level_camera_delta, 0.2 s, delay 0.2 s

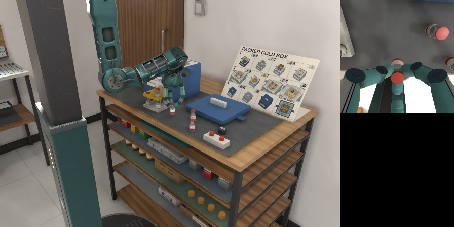R 8 488 1100, 0 100 0, 26 0 -97, 15, tips 0 -15 152, 13 8 152, -14 8 152. Base. Camera 1438, 0 44 90, 100 0 0

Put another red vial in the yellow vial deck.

R490436573500478500485t500512494i485491491m516491490 B500500500
